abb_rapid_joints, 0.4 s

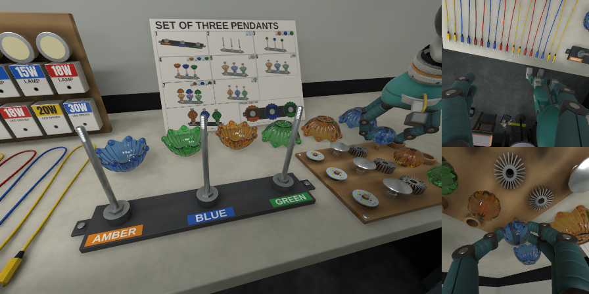R joints 31 87 -36 116 54 -75 3, 421 -478 50, 27 -32 -91, 75 66 0, 35, tips 0 -26 145, 12 26 146, -12 26 147. L joints 12 125 10 117 -55 82 -55, 335 372 292, 0 0 -100, 7 -100 0, 126, tips 0 75 145, 12 -74 147, -12 -74 147. Torso joints 469. Base. Head -18 32. Camera 193 -28 240, 80 -26 -53, -31 -95 0
T_ROB_R: MoveAbsJ [31.1,87.0,-35.7,115.7,54.3,-75.2,2.8], vmax, fine, tool0;
T_ROB_R: g_MoveTo 35.0;
T_ROB_R: Set_thumb [0.0,-26.4,145.3];
T_ROB_R: Set_index [11.5,25.8,146.4];
T_ROB_R: Set_middle [-11.5,25.5,146.7];
T_ROB_L: MoveAbsJ [11.6,124.7,10.0,116.7,-55.3,82.3,-55.1], vmax, fine, tool0;
T_ROB_L: g_MoveTo 126.1;
T_ROB_L: Set_thumb [0.0,75.1,145.4];
T_ROB_L: Set_index [11.5,-74.1,146.5];
T_ROB_L: Set_middle [-11.5,-74.1,146.5];
Set_torso [469.2];
Set_base [0.0,0.0,0.0];
Set_head [-17.9,32.3];

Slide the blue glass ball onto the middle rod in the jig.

T_ROB_R: MoveAbsJ [39.6,88.4,-31.7,123.7,62.2,-88.0,6.2], vmax, fine, tool0;
T_ROB_R: g_MoveTo 20.0;
T_ROB_R: Set_thumb [0.0,-14.9,142.3];
T_ROB_R: Set_index [11.5,17.0,144.5];
T_ROB_R: Set_middle [-11.5,16.7,143.9];
T_ROB_L: MoveAbsJ [11.4,124.7,10.0,116.6,-55.3,82.2,-55.1], vmax, fine, tool0;
Set_base [-0.1,0.0,0.0];
